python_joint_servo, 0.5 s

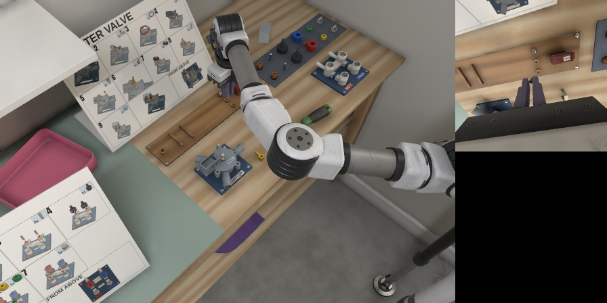R joints -49 98 90 79 83 92 -31, 830 93 81, 1 1 -100, 0 -100 -1, 8. Torso joints 610. Base. Camera 299 631 931, 38 -39 -84, -71 -70 0
arm.servo_j([-0.852, 1.705, 1.563, 1.385, 1.449, 1.600, -0.537])
arm.gripper.move(0.008)
torso.move(0.610)
base.move(0.000, 0.000, 0.000)

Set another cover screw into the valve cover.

arm.servo_j([-1.240, 1.717, 1.484, 1.736, 1.415, 1.632, -0.509])
arm.gripper.move(0.000)
